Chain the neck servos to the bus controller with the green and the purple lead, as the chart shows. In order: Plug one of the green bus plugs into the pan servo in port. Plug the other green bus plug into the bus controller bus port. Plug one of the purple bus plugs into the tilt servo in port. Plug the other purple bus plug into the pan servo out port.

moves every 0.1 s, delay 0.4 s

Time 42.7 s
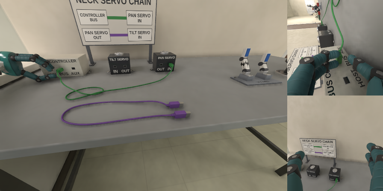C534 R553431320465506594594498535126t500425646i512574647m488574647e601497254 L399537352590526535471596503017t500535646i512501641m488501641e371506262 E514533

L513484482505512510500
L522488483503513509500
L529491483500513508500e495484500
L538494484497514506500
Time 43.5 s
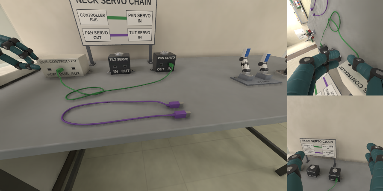C533 R554431322465506594594498535126t500425646i512574647m488574647e602496256 L407523338587547514451582531017t500535646i512501641m488501641e362490256 E514533

L549499484497515508500
L548499483498515508500
L548498482499516509500
L546498483501515509500
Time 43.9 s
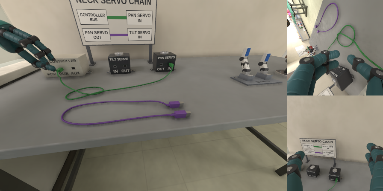C533 R554430322465506594594498535126t500425646i512574647m488574647e602496256 L428522330583555490452580536017t500535646i512501641m488501641e365489263 E514533

L544499483503514509500e523500527
L542499483505514510500
L540498484506514510500
L538498484507513510500
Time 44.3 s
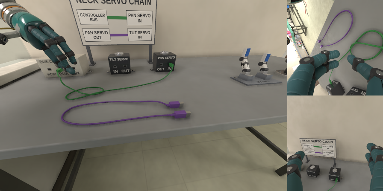C533 R554431322465506594594498535126t500425646i512574647m488574647e602496256 L449522322570564469451575545017t500535646i512501641m488501641e373490274 E514533

L536499485508512509500
L534499485510512509500
L533499485511511509500
L531498486512510508500
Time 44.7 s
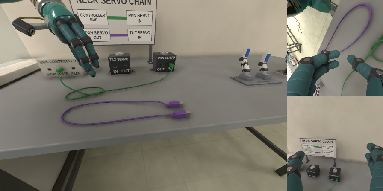C533 R554431322465506594594498535126t500425646i512574647m488574647e602496256 L468522315552576461453564561017t500535646i512501641m488501641e385491286 E514533

L530499486512510507500
L529499487513510507500
L527499487515509506500
L526499487516508505500
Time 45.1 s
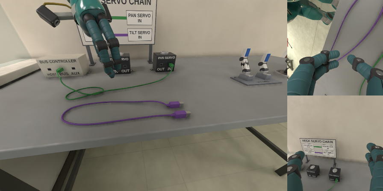C533 R554431322465506594594498535126t500425646i512574647m488574647e602496256 L482522308533588465457547577017t500535646i512501641m488501641e398489296 E514533

L525500487515508504500
L524502487516508503500
L522503487516507503500
L521504487516507502500
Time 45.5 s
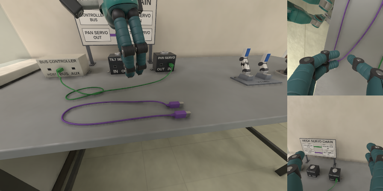C533 R554431322465506594594498535126t500425646i512574647m488574647e602496256 L495521302519596480466525591017t500535646i512501641m488501641e413486303 E514533

L521505486517507500500e528486505
L521507486517507499500e527481505
L520508486517506499500e529488502
L518510487516506499500
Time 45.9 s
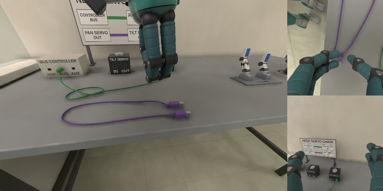C533 R554431322465506594594498535126t500425646i512574647m488574647e602496256 L505522297513599502476501597017t500535646i512501641m488501641e427483307 E514533

L516512488514506499500
L511518491510504499500
L507521495506502499500
L503519498503501500500
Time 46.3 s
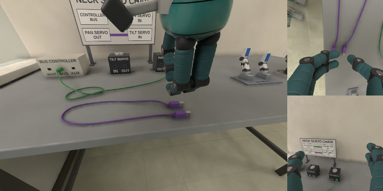C533 R554430322465506594594498535126t500425646i512574647m488574647e602496256 L514525292514595527486475596017t500535646i512501641m488501641e439478309 E514533

L501513500
L500507500
hold
hold
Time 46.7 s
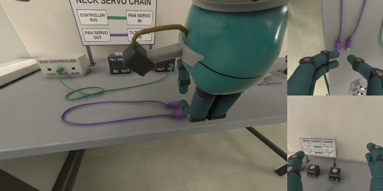C533 R554431322465506594594498535126t500425646i512574647m488574647e602496256 L520532288518590541492460591017t500535646i512501641m488501641e448481307 E514533

hold
L500504503
L499509507500499500500
L499514510
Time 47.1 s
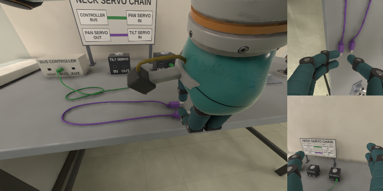C533 R554431322465506594594498535126t500425646i512574647m488574647e602496256 L520536288517589542492459591017t500535646i512501641m488501641e449483307 E514533

L499517511500498501500
L499518510
L499516507
L499513505
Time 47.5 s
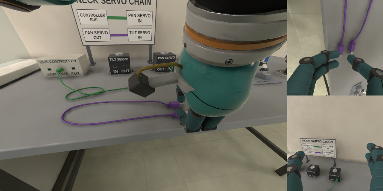C533 R554431322465506594594498535126t500425646i512574647m488574647e602496256 L520538290517589542492459591017t500535646i512501641m488501641e448484307 E514533

L499510503
L500507503
L500504502
Li500496502
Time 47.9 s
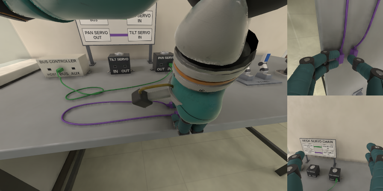C533 R554431322465506594594498535126t500425646i512574647m488574647e602496256 L519546294516589542490459591017t500535646i512501641m488501641e446487306 E514533

Li500493504
Li500491505
Li500488506
Lt500492500i500493504m500503497
Lt500484500i500497501
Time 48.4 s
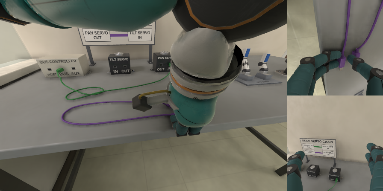C533 R554431322465506594594498535126t500425646i512574647m488574647e602496256 L519548295516589542491459591015t500535646i512504639m488501641e445489306 E514533

Lt500480497i500503496
Lt500479495i500505494m500502498
Lt500476493i500506494m500505497
Lt500476491i500509492m500508495
L500503499t500475490i500512492m500512494
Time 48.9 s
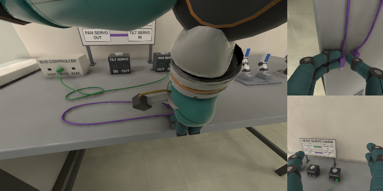C533 R554431322465506594594498535126t500425646i512574647m488574647e602496256 L519548295516589542491459591009t500528646i512503639m488502639e445489306 E514533

Li500514491m500514493
Lm500514492
hold
hold
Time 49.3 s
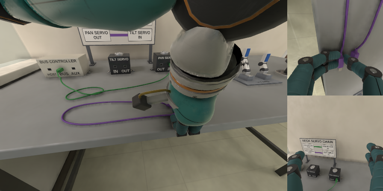C533 R554431322465506594594498535126t500425646i512574647m488574647e602496256 L519548295516589542490459591005t500523646i512502637m488500639e445488306 E514533

L500498499499499499500
L499492499498498498500
L499482501497497497500
L498474503496496495500
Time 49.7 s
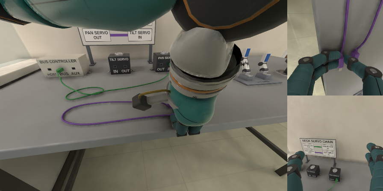C533 R554431322465506594594498535126t500425646i512574647m488574647e602496256 L519548295516589542490459591005t500523646i512502637m488500639e445489306 E514533

L496474504495495494500
L493478506494494493500
L491483509494493491500
L488488512493492490500
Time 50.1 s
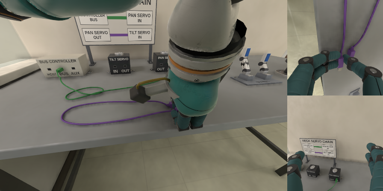C533 R554430322465506594594498535126t500425646i512574647m488574647e602496256 L519542295518590540486463592005t500523646i512502638m488500640e443487307 E514533

L485493515492492489500
L484497517491491489500
L483499517491491488500
L483499517491491488500
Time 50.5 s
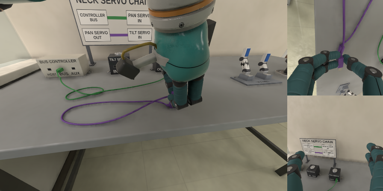C533 R554431322465506594594498535126t500425646i512574647m488574647e602496256 L516533298526591534472473592005t500523646i512502638m488500640e434484308 E514533

L482500518491490488500
L482500519491490488500
L482500518491490488500
L482500518491490488500
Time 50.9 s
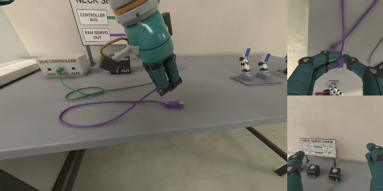C533 R554431322465506594594498535126t500425646i512574647m488574647e602496256 L509532305537589526457492590005t500523646i512502638m488500640e416486305 E514533

L482500517491491488500
L483500517491491488500
L483500518491490488500
L482500518491490487500
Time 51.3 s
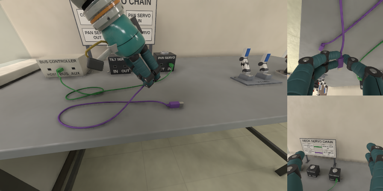C533 R554431322465506594594498535126t500425646i512574647m488574647e602496256 L501531313549585520444513582005t500523646i512502638m488500640e400487298 E514533

L482500517492490487500
L482500517492490488500
L483500517491491488500
L483500518491491488500
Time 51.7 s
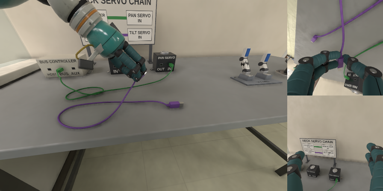C533 R554431322465506594594498535126t500425646i512574647m488574647e602496256 L494531321562577517437535569005t500523646i512502638m488500640e388488290 E514533

L483500518491490488500
L482500517491490488500
L482500517491491488500
L483501517491490488500
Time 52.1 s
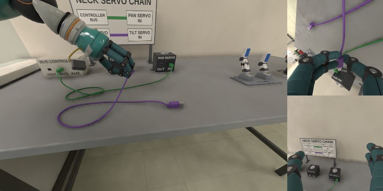C533 R554431322465506594594498535126t500425646i512574647m488574647e602496256 L487531329573566517437556554005t500523646i512502638m488500640e380489283 E514533

L483501517491490488500
L483500517491490488500
L484500517491491488500
L484502517492491488500
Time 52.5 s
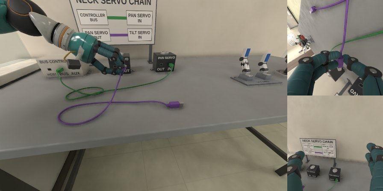C533 R554431322465506594594498535126t500425646i512574647m488574647e602496256 L479530337581555520442573535005t500523646i512502638m488500640e375491277 E514533

L485506517492491489500
L488510517493492490500
L492513516494493491500
L495516515495494493500e509515500
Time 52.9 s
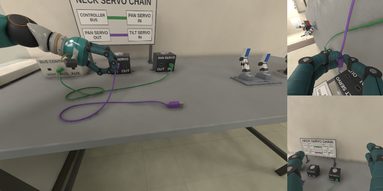C533 R554431322465506594594498535126t500425646i512574647m488574647e602496256 L472530344587543526452586516005t500523646i512502638m488500640e374498272 E514533

L497514512496496496500e508510502
L499509508498497498500
L500504504
hold
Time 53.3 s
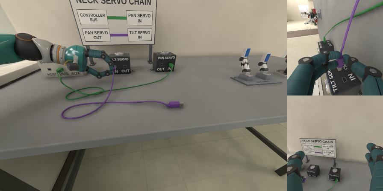C533 R554431322465506594594498535126t500425646i512574647m488574647e602496256 L467535352589533532465594502005t500523646i512502638m488500640e377507269 E514533

L500500500500500500500
hold
hold
L499500503500500499500
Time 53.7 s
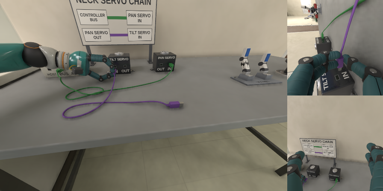C533 R554431322465506594594498535126t500425646i512574647m488574647e602496256 L466538355589531534467595498005t500523646i512502638m488500640e380510270 E514533

L499499506
L498499509501500499500
L498499510502499498500
L498500511501499498500
L498499511501499498500
L498499508
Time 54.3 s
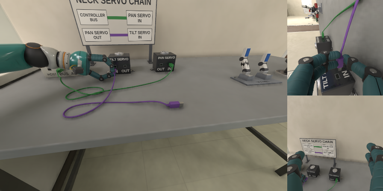C533 R554431322465506594594498535126t500425646i512574647m488574647e602496256 L466538357589530534468595498005t500523646i512502638m488500640e380511270 E514533

L499500506
L500499505
L500500503
L500501502
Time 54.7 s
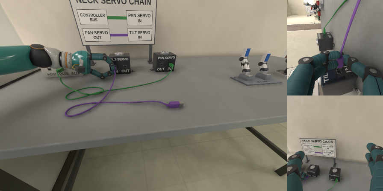C533 R554431322465506594594498535126t500425646i512574647m488574647e602496256 L465538361589527536471596500005t500523646i512502638m488500640e384513272 E514533

L500501503
L500500504
L500500505
L499500506
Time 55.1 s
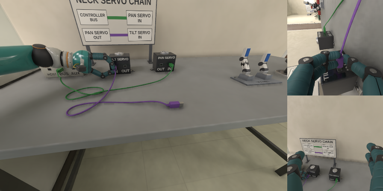C533 R554431322465506594594498535126t500425646i512574647m488574647e602496256 L465537363589527536471596500005t500523646i512502638m488500640e385513273 E514533

L499500506
hold
hold
L499500506
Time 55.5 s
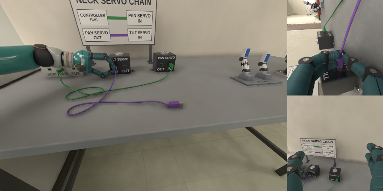C533 R557434317464506593593498536126t500425646i512574647m488574647e606499252 L467541358589527537471596499005t500523646i512502638m488500640e389516267 E514533

L498500508
L498500509
L498500511
L497500513
L497500514
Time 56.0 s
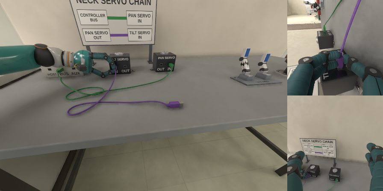C533 R557434317464506593593498536126t500425646i512574647m488574647e606499252 L467540359589527536471596499005t500523646i512502638m488500640e389516268 E514533

L497500513
L497500515i500505497m500506497
Li500508496m500510495
L497500514i500512494m500514493
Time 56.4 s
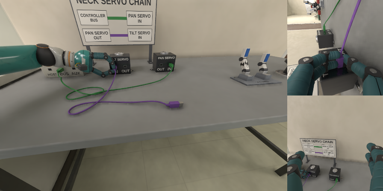C533 R557433317464506593593498536126t500425646i512574647m488574647e606499252 L467541361589527536472596499005t500523646i512502638m488500640e391516270 E514533

L498499510i500513493m500514492
L499499505m500515491
L500499502i500514492m500515490
L501499500e497498499
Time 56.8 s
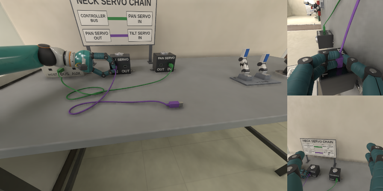C533 R557433317464506593593498536126t500425646i512574647m488574647e606499253 L466541361590527535471596498005t500521646i512500638m488498640e392516271 E514533

L501499500e498498500
Le500499501
hold
hold
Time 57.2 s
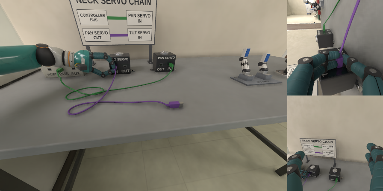C533 R554431322465506594594498535126t500425646i512574647m488574647e602496257 L464538366589527535471596499005t500522646i512501638m488499640e387513276 E514533

Lt500515499i500500503m500504501
Lt500516499i500501503m500506501
Lt500516499i500502503m500507501
Lt500513499i500499504
Lt500502500i500496503m500503499
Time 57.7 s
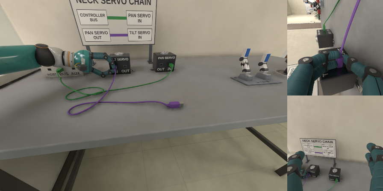C533 R554431322465506594594498535126t500425646i512574647m488574647e602496256 L464538366589527536471596499005t500522646i512501638m488499640e387513275 E514533

Lt500496501i500493503m500501498
hold
Li500498498m500497498
Lm500497498
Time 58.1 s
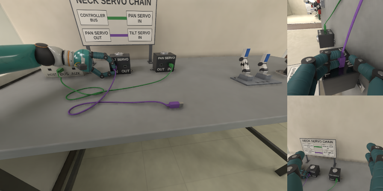C533 R557434317464506593593498536126t500425646i512574647m488574647e606499252 L467540360589527537472596500018t500539645i512504641m488503642e390516269 E514533

Lt500499500i500502498m500496498
Lt500499500
Lt500498500i500501500m500500501
Lt500497501i500502500m500502502
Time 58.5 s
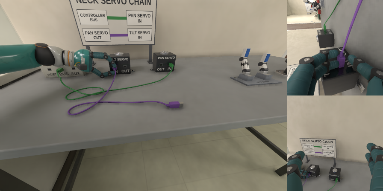C533 R554431322465506594594498535126t500425646i512574647m488574647e602496256 L465537366589527536471596500018t500535646i512498643m488502640e387513275 E514533

L497501498t500496500i500503499
L493500496t500497500i500505498
L488497493501501501500i500506497m500503499
L485493491502503502500i500503498m500505498
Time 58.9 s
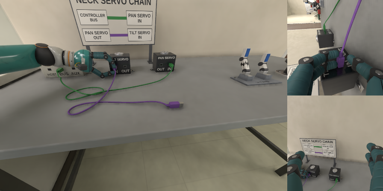C533 R554431322465506594594498535126t500425646i512574647m488574647e602496256 L464537366589527536471596500017t500533646i512500641m488498639e387513275 E514533

L486488488504504505500i500499500m500502499
L490485484506506508500i500497501
L494482482508508510500m500499500
L498481482509509511500i500498501
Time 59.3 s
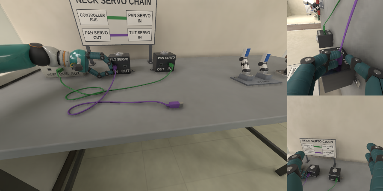C533 R554431322465506594594498535126t500425646i512574647m488574647e602496256 L461537364589528535470595501011t500530646i512504639m488501640e384512273 E514533

L501483481509510512500e486475499
L504485481509510512500e488475501
L508487481509510512500e491478502
L512491481509510512500e494481503
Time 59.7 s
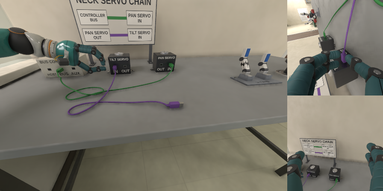C533 R554431322465506594594498535126t500425646i512574647m488574647e602496256 L457530356589536530459590514011t500530646i512502640m488502640e377506270 E514533

L517494481509510512500
L520498481509510512500
L523500481509510512500
L524501481509509512500
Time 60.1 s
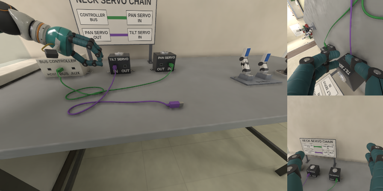C533 R554431322465506594594498535126t500425646i512574647m488574647e602496256 L459524348585548523447578533011t500530646i512501640m488501640e372495270 E514533

L524501481509510512500
L524501481509510512500
L524501481509509512500
L525501481509509512500
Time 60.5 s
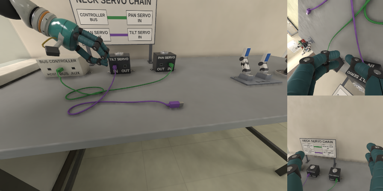C533 R554430322465506594594498535126t500425646i512574647m488574647e602496256 L468523339578560518440562551011t500530646i512501640m488501640e372489273 E514533

L525502480509510512500
L525502480509510512500
L524502480509510512500
L524501481509509512500
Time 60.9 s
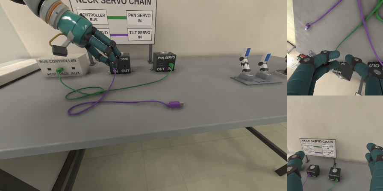C533 R554430322465506594594498535126t500425646i512574647m488574647e602496256 L479524331568571517439542568011t500530646i512501640m488501640e376486279 E514533

L525501481509509512500
L525502480509510512500
L525502480509510512500
L525502480509509512500
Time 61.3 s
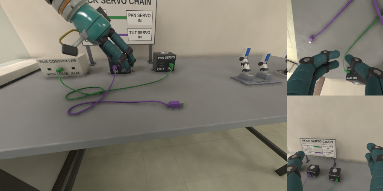C533 R554430322465506594594498535126t500425646i512574647m488574647e602496256 L489525322557580518445520581011t500530646i512501640m488501640e384486287 E514533

L525502480509509512500
L525502480509510512500
L524502480509510512500
L524502480509509512500
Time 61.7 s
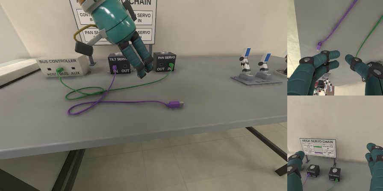C533 R554430322465506594594498535126t500425646i512574647m488574647e602496256 L500526313545587523456499590011t500530646i512501640m488501640e398486297 E514533

L523504481509509512500
L520508483509509512500
L515515488508509511500
L509519492507508509500
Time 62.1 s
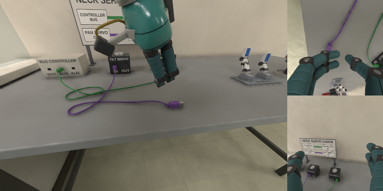C533 R554430322465506594594498535126t500425646i512574647m488574647e602496256 L510527305532590530472479594011t500530646i512501640m488501640e417485305 E514533

L504517496505505507500
L502513499503503504500
L500507500
hold
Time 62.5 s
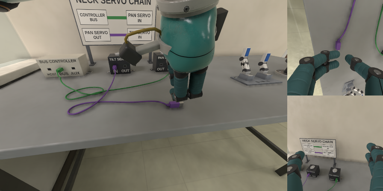C534 R553431320465506594594498535126t500425646i512574647m488574647e601497255 L516533297521590538490464593011t500530646i512501640m488501640e435485306 E514533

L500500500500500500500
L500500500
L500501500
L500504503500499500500
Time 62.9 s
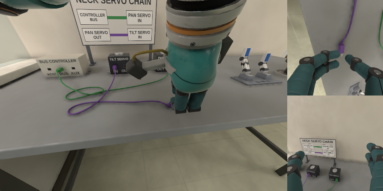C533 R554430322465506594594498535126t500425646i512574647m488574647e602496256 L518536298518589541495459591011t500530646i512501640m488501640e441485307 E514533

L500508506500498500500
L500513510500497500500
L500516511500497500500
L499516509
L499515507500499500500
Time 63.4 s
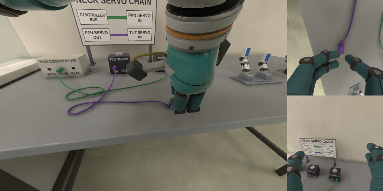C533 R554430322465506594594498535126t500425646i512574647m488574647e602496256 L518538299518589541494459591011t500530646i512501640m488501640e441486307 E514533

L499513505
L500509503
L500506502
L500504502i500499501
